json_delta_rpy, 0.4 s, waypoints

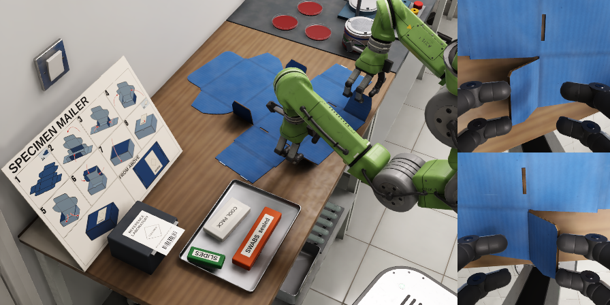R 443 -133 54, 1 28 -96, 0 -96 -28, 41, tips 18 -30 131, 18 28 129, -18 28 129, -18 -30 131. L 443 131 54, 1 -28 -96, 0 -96 28, 42, tips 18 30 131, 18 -28 129, -18 -28 129, -18 30 130. Base. Camera -123 1032 1129, 46 -51 -72, -74 -67 0

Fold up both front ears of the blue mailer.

{"right": {"position": {"x": -0.8, "y": 24.2, "z": 8.4}, "rotation": {"roll": 1.8, "pitch": 0.3, "yaw": 0.0}, "grip": 0.29, "thumb": {"thumb_x": 0.0, "thumb_y": 3.0, "thumb_z": -1.0}, "index": {"index_x": 0.0, "index_y": -3.1, "index_z": 0.9}, "middle": {"middle_x": 0.0, "middle_y": -3.1, "middle_z": 0.8}, "ring": {"ring_x": 0.0, "ring_y": 4.0, "ring_z": -1.0}}, "left": {"position": {"x": -1.1, "y": -23.9, "z": 9.0}, "rotation": {"roll": -1.7, "pitch": 0.5, "yaw": 0.0}, "grip": 0.29, "thumb": {"thumb_x": 0.0, "thumb_y": -3.1, "thumb_z": -1.0}, "index": {"index_x": 0.0, "index_y": 2.5, "index_z": 0.6}, "middle": {"middle_x": 0.0, "middle_y": 2.5, "middle_z": 0.5}, "ring": {"ring_x": 0.0, "ring_y": -3.0, "ring_z": -1.0}}, "base": {"forward": -0.2, "left": 0.2, "turn_left": 0.0}}
